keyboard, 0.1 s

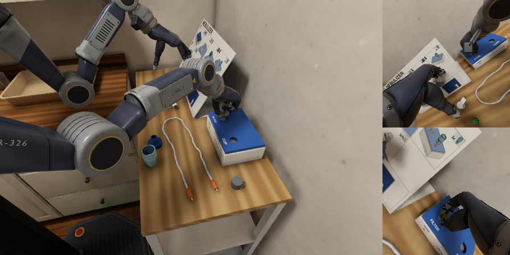R 103 451 543, 2 100 1, 82 -3 58, 9, tips 15 33 125, 24 56 126, 6 58 125, -10 43 56, -22 42 51. L -75 327 660, 0 100 0, -98 0 -17, 96, tips 15 12 123, 21 -106 124, 4 -106 125, -13 -107 122, -28 -104 102. Base. Camera 549, -1 69 72, 100 2 0

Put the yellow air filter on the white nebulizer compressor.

R> z4 thumb 0 -2 0 index 0 2 0 middle 0 2 0
